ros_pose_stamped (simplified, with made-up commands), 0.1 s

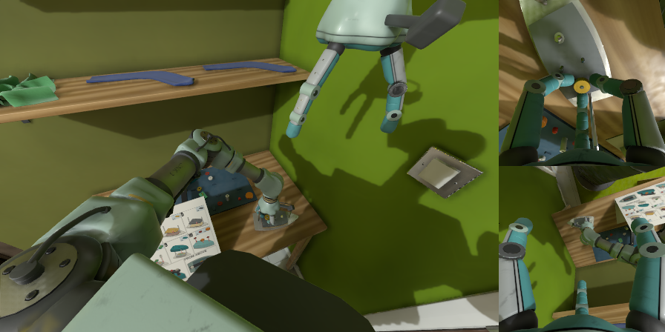R 383 24 619, 0 0 -100, 0 100 0, 142, tips 0 -82 147, 71 41 147, -71 41 147. L 487 123 37, 0 0 -100, -78 -62 0, 27, tips 0 21 146, 19 -11 146, -19 -10 146. Base. Camera 100 36 745, 65 30 -70, 42 -91 0
right_pose: {position: {x: 0.3827, y: 0.0241, z: 0.6192}, orientation: {x: -0.001, y: -1.000, z: 0.000, w: 0.001}}
right_gripper: {position: 0.1421}
right_thumb: {thumb_x: 0.0000, thumb_y: -0.0818, thumb_z: 0.1467}
right_index: {index_x: 0.0707, index_y: 0.0408, index_z: 0.1467}
right_middle: {middle_x: -0.0707, middle_y: 0.0408, middle_z: 0.1467}
left_pose: {position: {x: 0.4867, y: 0.1233, z: 0.0369}, orientation: {x: 0.901, y: -0.433, z: 0.000, w: 0.002}}
left_gripper: {position: 0.0270}
left_thumb: {thumb_x: 0.0000, thumb_y: 0.0213, thumb_z: 0.1458}
left_index: {index_x: 0.0185, index_y: -0.0111, index_z: 0.1460}
left_middle: {middle_x: -0.0191, middle_y: -0.0102, middle_z: 0.1458}
base: {forward: 0.0000, left: 0.0000, turn_left: 0.000}

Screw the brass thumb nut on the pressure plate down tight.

right_pose: {position: {x: 0.3829, y: 0.0241, z: 0.6190}, orientation: {x: -0.001, y: -1.000, z: 0.000, w: 0.000}}
left_pose: {position: {x: 0.4869, y: 0.1235, z: 0.0369}, orientation: {x: 0.907, y: -0.422, z: 0.000, w: 0.003}}
left_gripper: {position: 0.0290}
left_thumb: {thumb_x: 0.0000, thumb_y: 0.0224, thumb_z: 0.1469}
left_index: {index_x: 0.0191, index_y: -0.0112, index_z: 0.1460}
left_middle: {middle_x: -0.0199, middle_y: -0.0111, middle_z: 0.1468}
base: {forward: -0.0001, left: 0.0000, turn_left: 0.001}
